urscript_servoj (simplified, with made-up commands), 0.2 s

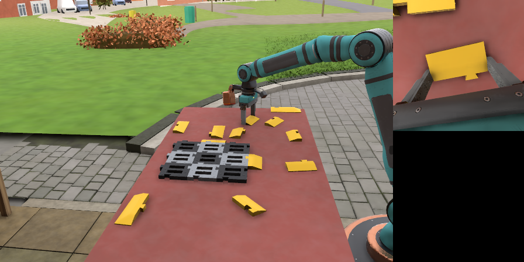R joints 29 17 94 0 69 -14, 711 -367 815, 0 0 -100, 26 97 0, 99. Base. Camera 468 1278 1407, 27 -89 -37, -96 -28 -4
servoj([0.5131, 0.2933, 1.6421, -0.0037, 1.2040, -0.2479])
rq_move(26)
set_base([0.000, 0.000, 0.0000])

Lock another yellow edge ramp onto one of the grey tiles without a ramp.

servoj([0.5123, 0.2871, 1.6253, -0.0034, 1.2269, -0.2475])
rq_move(51)
